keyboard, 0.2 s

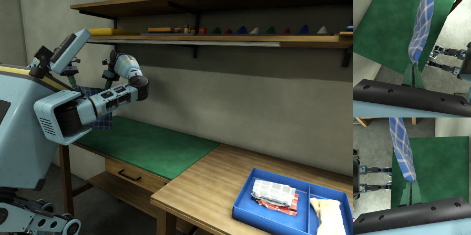R -406 220 1351, -37 92 14, 33 -1 94, 2. L -634 219 1429, 36 92 -14, -34 -1 -94, 2. Base. Camera 513, 1 27 96, 100 -5 0

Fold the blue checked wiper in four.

R> a11 r7 s11 e5 j1 x2 L> a7 r7 w10 e5 l1
